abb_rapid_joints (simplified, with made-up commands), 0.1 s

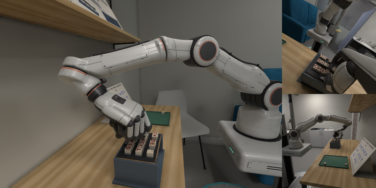R joints -26 54 48 -59 161 139, 559 258 107, -7 -13 -99, -100 1 7, 4, tips 25 48 155, 25 83 157, 9 64 90, -14 61 80, -32 59 72. Torso joints 440. Base. Camera 418 679 379, 24 -94 -24, -97 -24 -3
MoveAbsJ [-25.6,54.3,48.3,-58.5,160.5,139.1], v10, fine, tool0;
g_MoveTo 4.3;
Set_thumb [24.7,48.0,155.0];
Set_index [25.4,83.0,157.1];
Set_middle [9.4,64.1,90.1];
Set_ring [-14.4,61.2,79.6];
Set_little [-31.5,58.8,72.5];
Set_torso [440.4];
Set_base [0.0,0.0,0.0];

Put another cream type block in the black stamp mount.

MoveAbsJ [-25.6,54.3,48.6,-57.5,159.4,140.0], v40, fine, tool0;
g_MoveTo 0.3;
Set_thumb [25.7,55.6,151.4];
Set_index [26.8,76.0,153.6];
Set_middle [9.4,64.1,90.0];
Set_ring [-14.5,61.5,79.2];
Set_little [-30.8,58.9,73.1];
Set_base [0.2,0.0,0.0];
